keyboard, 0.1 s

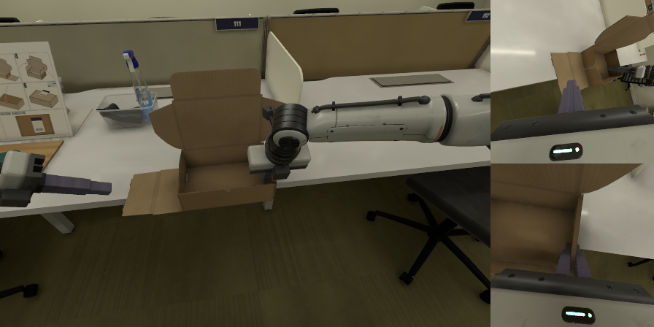R 64 461 401, -5 94 34, 99 0 14, 9. L -324 398 323, 65 65 40, 71 -70 -1, 0. Base. Camera 1229, 0 70 71, 100 0 0

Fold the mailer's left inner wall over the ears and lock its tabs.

R> x9 L> a4 f22 s2 q1 l1
